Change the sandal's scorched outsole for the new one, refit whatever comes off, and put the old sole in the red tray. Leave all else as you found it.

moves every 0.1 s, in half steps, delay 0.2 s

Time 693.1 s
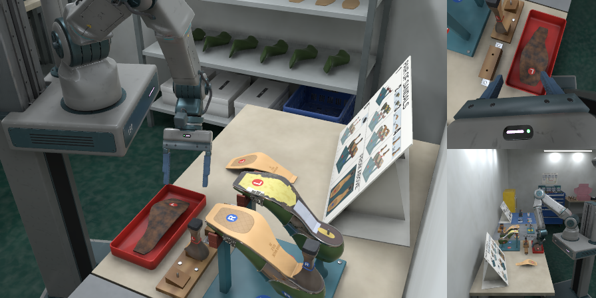C535 R473681478495585448400495501081e462556465

R544496537505464501500
R542496538505464501500e512498514
R539496540505464502500
R539496540504464500500
R537496541504462500500
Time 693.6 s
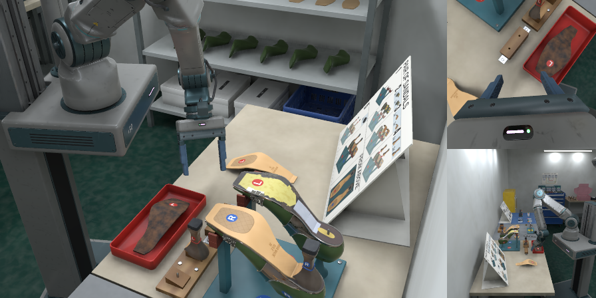C535 R485680488510587452406493468081e467555470

R537496541504462502500
R539496540504464502500
R541496539505464502500e506496510
R539496540505464501500e504496507
R539494540505464502500e503494510
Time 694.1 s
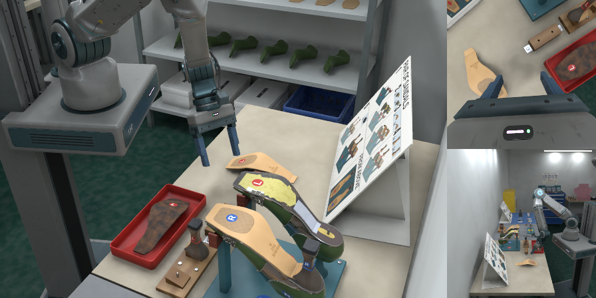C535 R495679499523589461422493438081e470553475

R540494542504464502500e502494512
R539496540504464502500e502494512
R537496541505464502500
R536498539504464500500
R529518534504470500500
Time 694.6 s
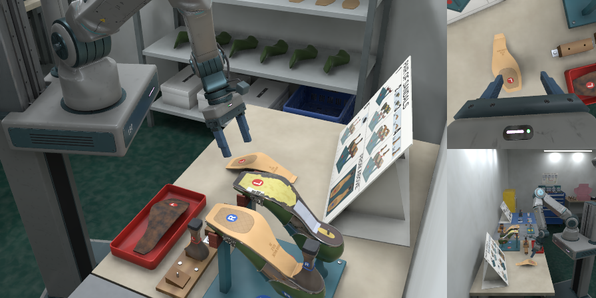C535 R505677510532591474447495415081e471552478

R521536525503478501500
R512538514503488501500
R504526507
R500512500
R499504498500500500500
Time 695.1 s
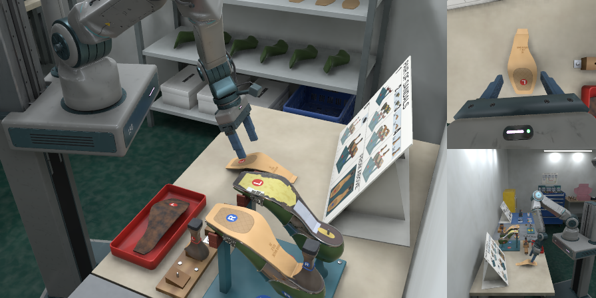C535 R510684516536592483463497407081e476559478

hold
hold
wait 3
R504518495
R507538492
R505538493
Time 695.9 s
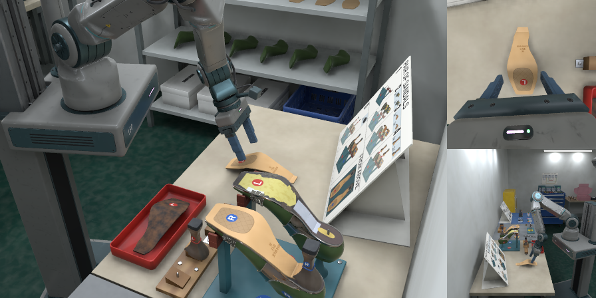C535 R510685516536592483463497407081e477560477

R501526497
R498512501499500498500
hold
R500500500
hold
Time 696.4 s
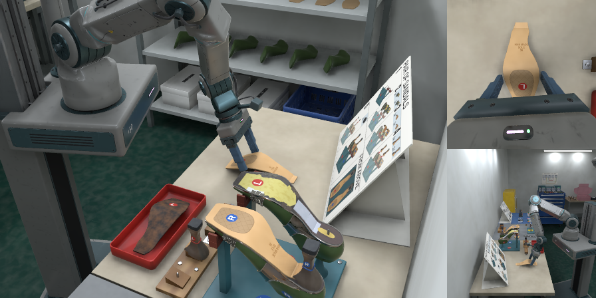C535 R511692514536592482463497407081e480567475

R500500500500500500497
hold
R500500500500500500497
hold
R500500500500500500497
hold
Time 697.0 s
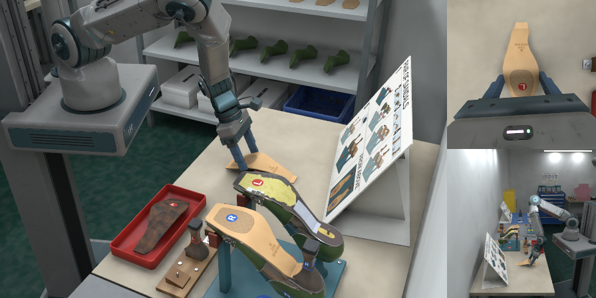C535 R511692514536592482463497407075e480567475

hold
R500500500500500500497
hold
hold
R500500500500500500497
hold
hold
R500500500500500500497
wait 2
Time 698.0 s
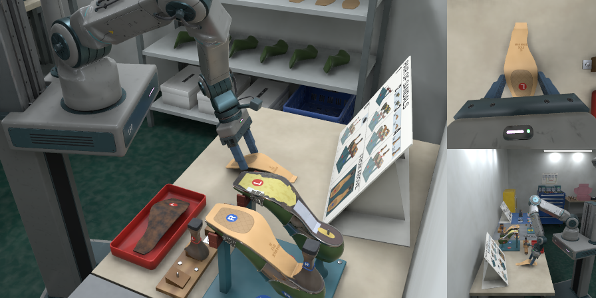C535 R511692514536592482462496407069e481567475

R501476497501500502497e486478499
R502452492
R502432471501500502500
R503424448503500505500
R505422433504500507497
R505424428504500507500e415410528
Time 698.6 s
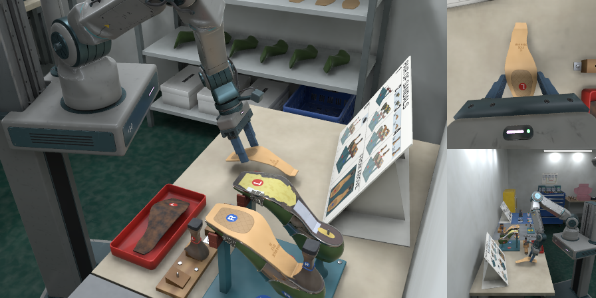C535 R511682510535592483463496407067e470551477

R504426426503500510500e421420536
R506426425503500510500e427434533
R509426426504500507500e427454509
R507428427504500507497e425476481
R504428426504500507500e425490462
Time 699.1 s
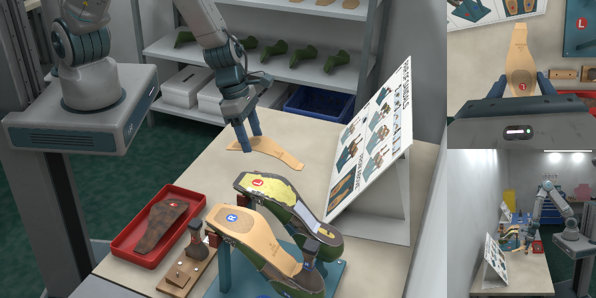C535 R513661491528595486463497407065e448532483

R504428426504500507500
R506428425505500509500
R506430425505498509500
R505438419503498510500
R506448414503500510500
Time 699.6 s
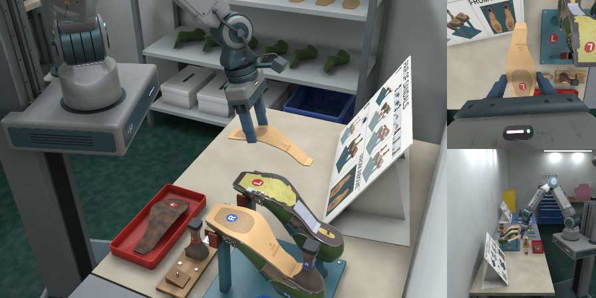C535 R514642472521597490463498407064e431531473

R508464406505500509497
R508484401504500507500
R505508400502500508500
R507530406503500510500
R507548432505500513500
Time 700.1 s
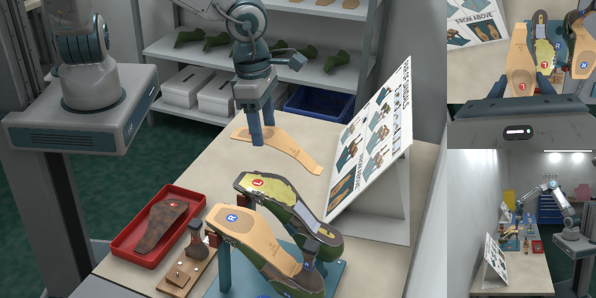C535 R516632447514599494463499407063e429540462

R503556457507500517500
R502544483505500513500
R500528496502500508500
R498512501500500504497
hold
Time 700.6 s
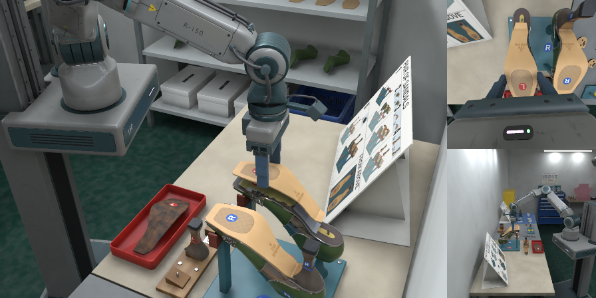C535 R517643434502600500464500407068e437552453

R500500500500500500497
hold
hold
R500500500500500500497
hold
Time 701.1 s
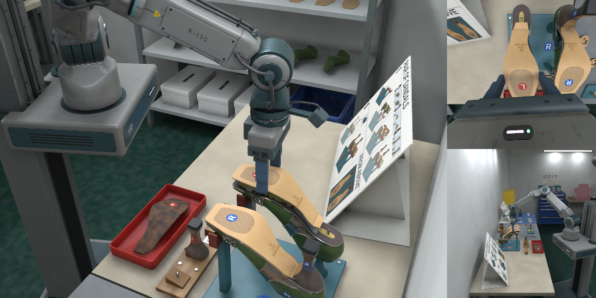C535 R517644434501600500464500407074e437553453

R500500500500500500507
hold
R500498500500500500507
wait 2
R500510500500500500507
R501518502e501512493
R501518502e501512493
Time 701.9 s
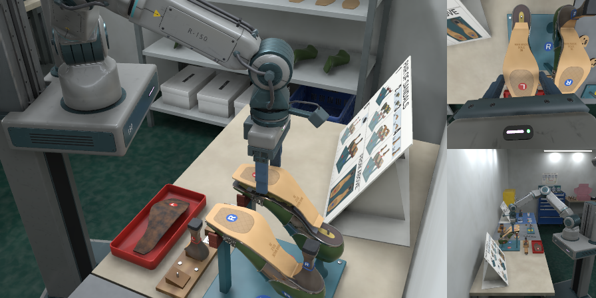C535 R517644434501600500464500407075e438553453

R500512500e502506495
R500506500e501502497
hold
hold
hold
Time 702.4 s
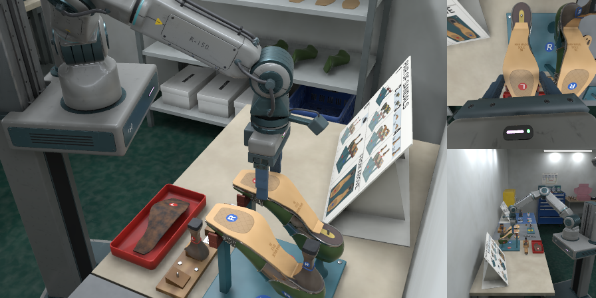C535 R517647434501600500464500407075e438555452

R500506500500500500490
R500510500
R500512500
R500514500
R499516503500500500500
R501516502
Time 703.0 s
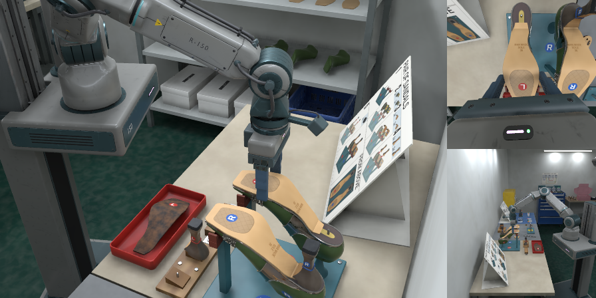C535 R517648434501600499464500407075e438555451

hold
hold
R498510501
R500504500
R498498501
